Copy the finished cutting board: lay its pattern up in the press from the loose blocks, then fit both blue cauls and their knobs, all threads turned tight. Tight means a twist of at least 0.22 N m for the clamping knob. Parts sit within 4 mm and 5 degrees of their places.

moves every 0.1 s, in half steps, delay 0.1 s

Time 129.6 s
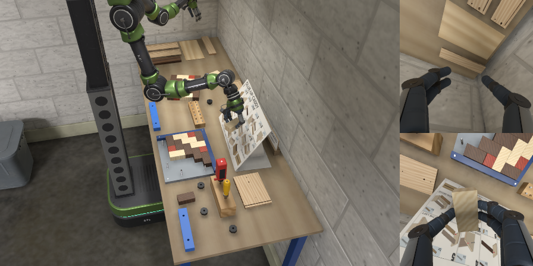C544 R540775556500600500435500576034t500474645i512526646m488526646e447743582 L491770830521597513444500583056t500537646i512464646m488464646e437725739

hold
hold
hold
hold
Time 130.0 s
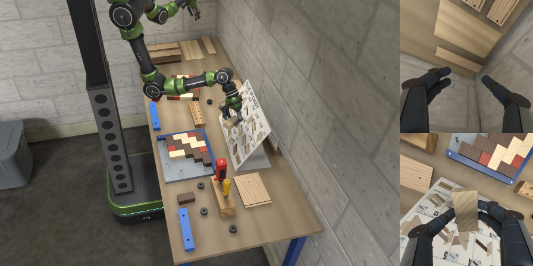C544 R539775559500600500435500576034t500474645i512526646m488526646e446743585 L491770833520597514444500583056t500537646i512464646m488464646e436725742

hold
hold
hold
hold
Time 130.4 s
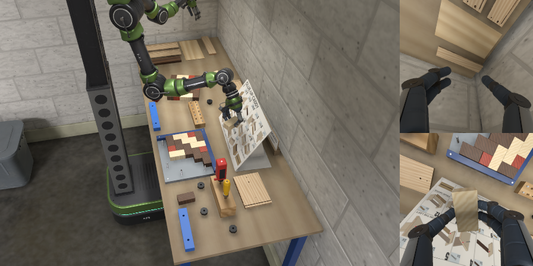C544 R539775559500600500435499576034t500474645i512526646m488526646e446743585 L491769832520597514444500583056t500537646i512464646m488464646e436725742

hold
hold
hold
hold
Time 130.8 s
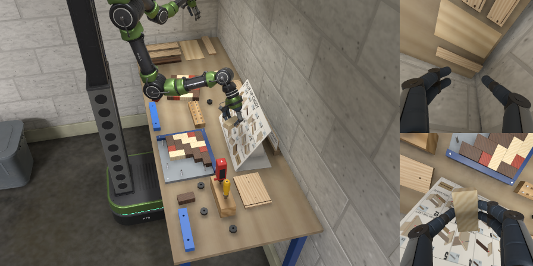C544 R539775559500600500435499576034t500474645i512526646m488526646e446743585 L491769833520597514444500583056t500537646i512464646m488464646e436725743

R479518494500502500500 L506510474500508500500m500499500
R462540487500504500500 L515524446499516502500t500504500i500496500m500496500
R435570479500508500500 L529542410497530503500
R420586472500512500500 L535550387498542506500i500496500m500496500
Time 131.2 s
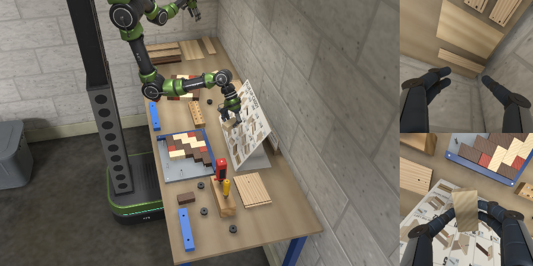C544 R537778558499600500436499577034t500474645i512526646m488526646e443743585 L492772829521597512447500585057t500538646i512464646m488463646e435727740

R404598469500514500500 L540558370498554509500t500504500i500495500m500495500
R395600467500516500500 L541562366497560510500t500504500
R388594467500518500500 L544564366497564510500t500506500i500494500m500494500
R384584466498520499500 L544564366498564509500t500504500i500496500m500496500
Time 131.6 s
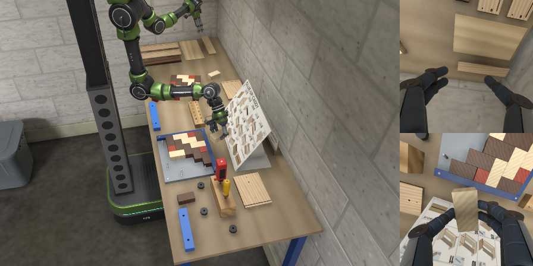C544 R521795553499600501442499582034t500474645i512526646m488526646e427745588 L499782807518598505475499597068t500543646i512458646m488458646e431734727

R375562461498524499500 L545564367498564509500t500506500i500494500m500494500
R370542454498530499500 L544564366501564508500t500504500i500496500m500496500
R374520440500538500500 L544562366501564508500t500506500i500494500m500494500
R390510429500542500500 L542564365502564510500t500504500i500496500m500496500
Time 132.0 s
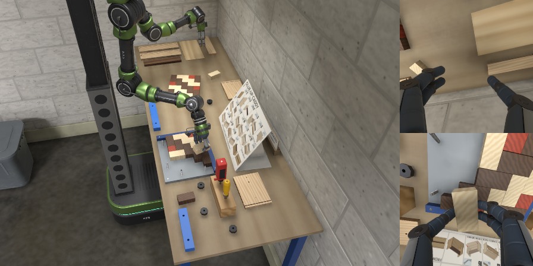C544 R499807546500600501455500589034t500474645i512526646m488526646e411744594 L507793783512599498515500599079t500549646i512453646m488453647e427739716

R426514433499534502500 L545564364502566510500t500506500i500493500m500493500
R459524446499524502500 L547562365504566508500t500504500i500496500m500496500
R485522467499512502500 L551556366505568507500t500504500i500496500m500496500
L553548373505566507500
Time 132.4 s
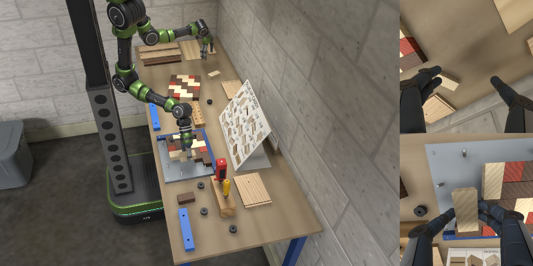C544 R484810535500600501475499597034t500474645i512526646m488526646e409743599 L515805759505600497553500585092t500555646i512446647m488446647e425741708

L547542397505556504500
L537536425503542503500
R497498500 L523524459502524501500
hold
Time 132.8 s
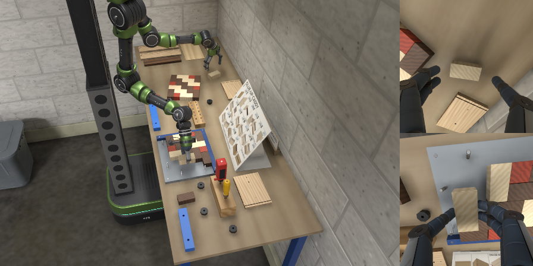C544 R484812533500600500477500597034t500474645i512526646m488526646e410743599 L524814739500600500580500560095t500557646i512445647m488445647e428740705

hold
hold
hold
hold
hold
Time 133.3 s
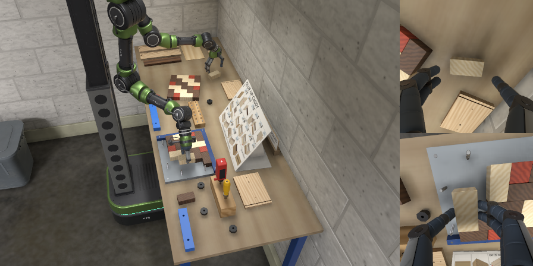C544 R484812533500600500477500597034t500474645i512526646m488526646e410743599 L525815737500600500582500557095t500557646i512445647m488445647e429740704

L497498503
R497498500
hold
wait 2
R499522504499502502500 L499526502501502498500t500498500i500502500m500502500
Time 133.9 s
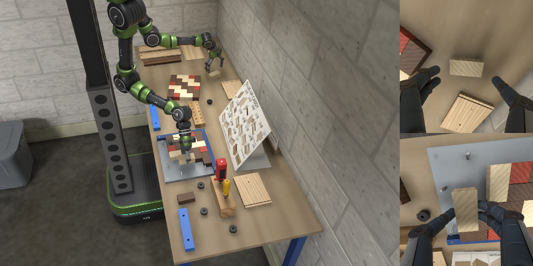C544 R484812533500600500477500597034t500474645i512526646m488526646e410743599 L525815737500600500582500557095t500557646i512445647m488445647e429740705

R499542507500502503500 L500552500t500490501i500508501m500508501
R499552507 L500564500t500496500i500505500m500505500
R499546504 L500554500t500496500i500505500m500504500
R500534503 L498536499t500497499i500504499m500504499
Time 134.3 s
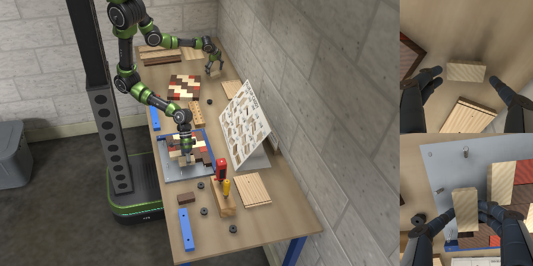C544 R484818534499600500478499598034t500474645i512526646m488526646e411744598 L525822738500600500583500556084t500551646i512450647m488450647e432739705

R500520500t500509498i500492498m500492498 L497518500i500504500m500504500
Rt500503499i500497499m500497499 Lt500496500i500504500m500504500
R497498497504500501500t500499500i500501500m500501500 Lt500493500i500506500m500506500
R494488495526502506500t500498500i500502500m500502500 Lt500484499i500512500m500512500
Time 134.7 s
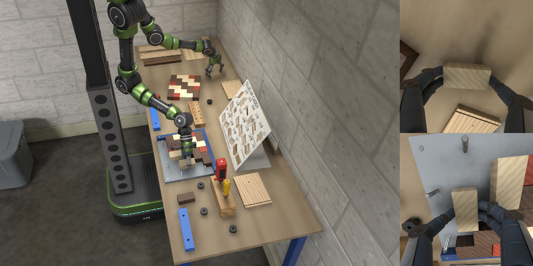C544 R484823534499600500478499598035t500474645i512526646m488526646e411744597 L525827738500600500583500556078t500548645i512453647m488453647e433738706

R494480495545500511500t500497500i500503500m500503500 L497494500t500478497i500517499m500517499
R495482509542500508500t500496500i500504500m500504500 L498472499t500482498i500515499m500514499
R496488527525498504500t500496500i500504500m500504500 L498448496t500484498i500514499
R494496539t500497500 L496420479t500488499i500511499m500511499
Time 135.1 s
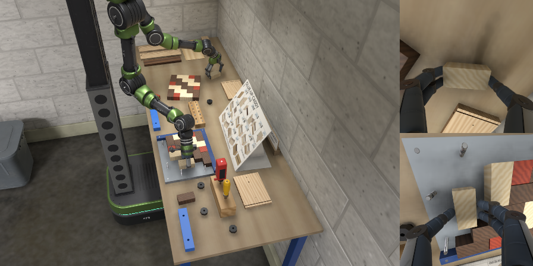C544 R483820535494598520479479595042t500470645i512529646m488529646e418745594 L525826738500600500583500556074t500545645i512454647m488454647e433739706

R493498538m500502500 L491406460500502500500t500491500i500509500m500508500
R493498531 L486420422500504500500t500493500i500507500m500507500
R496498525 L481446393499506502500t500494500i500506500m500506500
Ri500501500 L483460378499508502500
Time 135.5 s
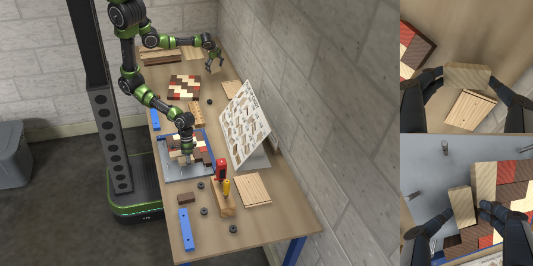C544 R483820541494597524479476595047t500467645i512532646m488532646e415744596 L524811731501600501583499555075t500547645i512454647m488454647e426741702

Rt500499500 L485458385500508500500t500493500
R499500502 L487456408t500492500i500507500
L489458437
Rt500501501 L494470467499502502500m500507500
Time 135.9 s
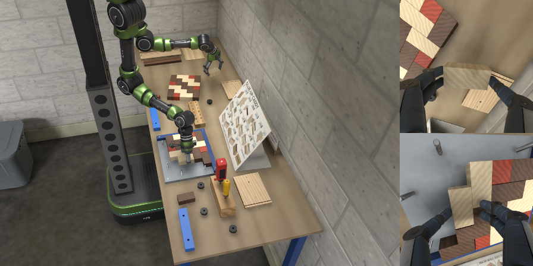C544 R483820543494597524479475595049t500466645i512532646m488532646e414744596 L522804711501600501586499551076t500547645i512454647m488454647e420743697

hold
hold
Rt500502500
Rt500503500
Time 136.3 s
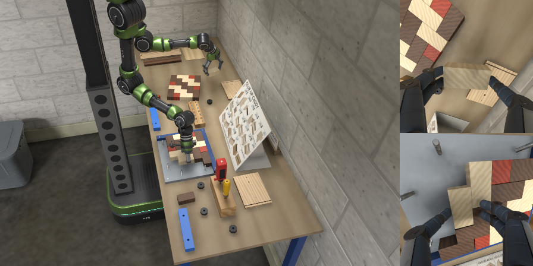C544 R483820543494597524479475595050t500465646i512532646m488532646e414744596 L521800706500600501586500551075t500547645i512454647m488454647e419743696

hold
hold
R500496484t500503499
R503488471
R508468486498492499500
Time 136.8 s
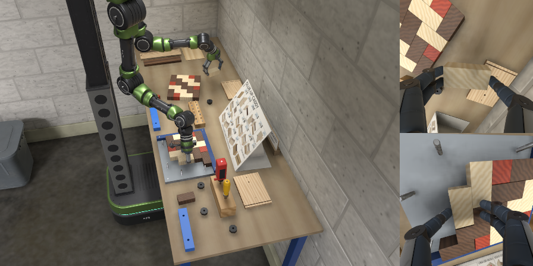C544 R483820542494597524479475594048t500466646i512532646m488532646e414744596 L521800706500600501586500551075t500547645i512454647m488454647e419743696

R512450523498482499500t500499500
R517454578498462496500
R519472623498444493500
R522488651498432490500t500499500
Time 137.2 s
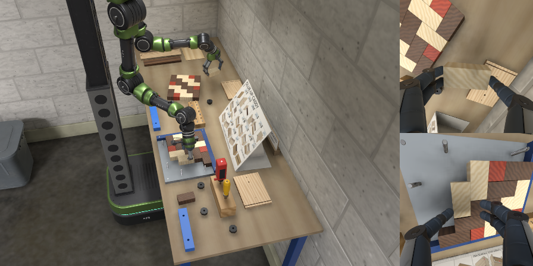C544 R485813545492597522469476592047t500467645i512532646m488532646e413744597 L521800706500600501586500551075t500547645i512454647m488454647e419743696

R522496661499426489500
R522498664502424488500
R518500663503422487500
R500500659506422487500
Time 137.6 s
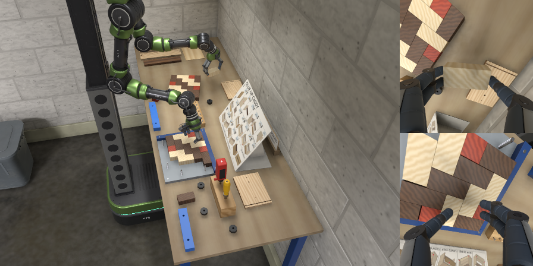C544 R489812572489598516431481570048t500467645i512532646m488532646e400742594 L521800707500600501586500551075t500547645i512454647m488454647e419743696

R476500655507422488500t500496500i500504500m500504500
R448500651509422489500
R426500646510420490500i500503500
R413500643510422490500
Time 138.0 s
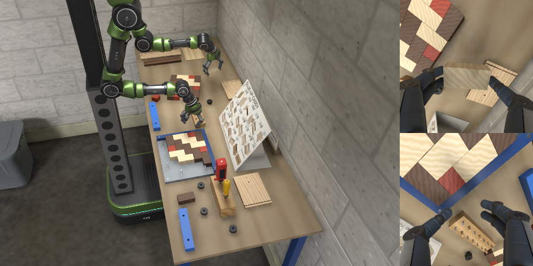C544 R487812600489599512405486529053t500464645i512535646m488534646e393739583 L521800706500600501586500551075t500547645i512454647m488454647e419743696

R410500641512422492500
R410500641512424494500
R411500639513426497500
R410500641513428497500
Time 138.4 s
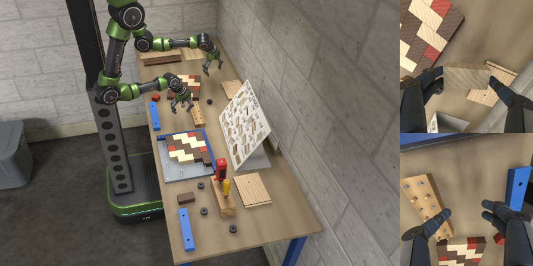C544 R472812625488599511402491481055t500463645i512536646m488536646e394737566 L521800706500600501586500551075t500547645i512454647m488454647e419743696

R407500638514428498500
R401500636513430500500
R396502632513432503500
R392502628513434503500
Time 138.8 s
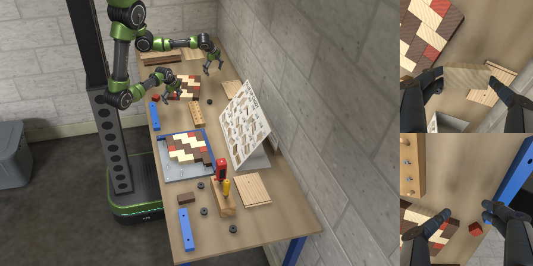C544 R456812650485598511420495440055t500463645i512536646m488536646e408739560 L521800706500600501586500551075t500547645i512454647m488454647e419743696

R393506617512438504500
R405518593510450503500
R423528564507464503500
R452524534503480503500
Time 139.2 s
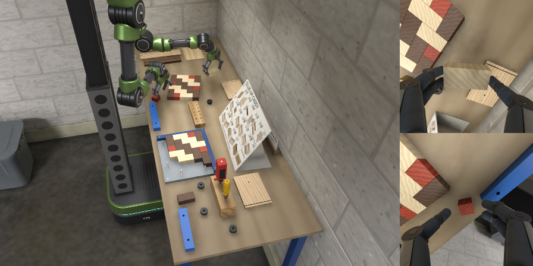C544 R438813671480597510448499414055t500463645i512536646m488536646e419743568 L521800706500600501586500551075t500547645i512454647m488454647e419743696

R476512514
R492502504502498501500
hold
hold
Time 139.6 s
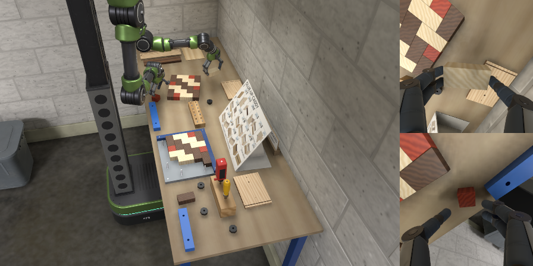C544 R432816675478597510456499410055t500463645i512536646m488536646e421743571 L521800706500600501586500551075t500547645i512454647m488454647e419743696

R500526497502498501500t500504500i500496500m500496500
R498552496t500506500
R498562496t500503500i500497500m500497500
R497552497t500505500i500495500m500495500
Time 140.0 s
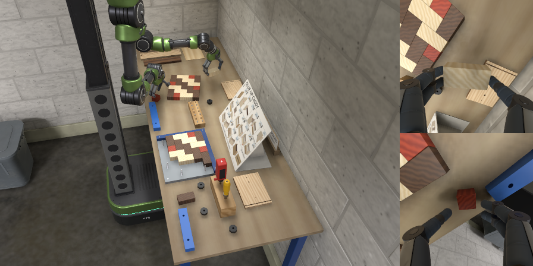C544 R432820675478597510457500410050t500466645i512533646m488533646e421743571 L521800706500600501586500551075t500547645i512454647m488454647e419743696

R498536499t500505500m500495500
R497520500i500495500m500495500
Rt500505500i500495500m500495500
Rm500496500
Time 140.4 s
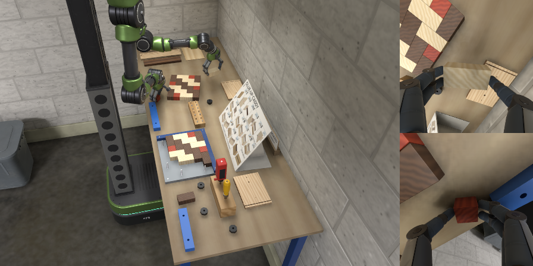C544 R432827675478597510457500410040t500471645i512529646m488529646e422744574 L521800706500600501586500551075t500547645i512454647m488454647e419743696

R498500499t500507498i500496499m500495499
R498494499t500515495i500490497m500489497
R498472499t500517494i500488496m500487496
R502444494t500512497i500491498m500491498
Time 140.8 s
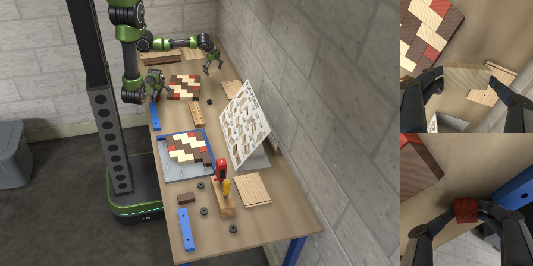C544 R432828675478597510457500410035t500474645i512526646m488526646e422744573 L521800706500600501586500551075t500547645i512454647m488454647e419743696

R519418477500508497500t500510497
R539410452498520493500i500492498
R561424424495532491500i500491498
R579450405492540488500t500512496i500490497m500490497
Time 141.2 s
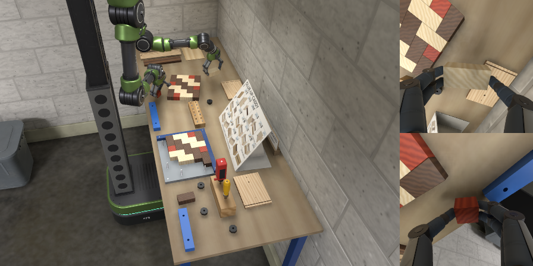C544 R435815671480597511453500412034t500475645i512527646m488526646e420743567 L521800707500600500586500551075t500547645i512454647m488454647e419743696

R591474391490546487500t500513496i500489497m500488497
R596488387487548487500t500514496i500488497
R596490387487548487500
R595486389486548489500
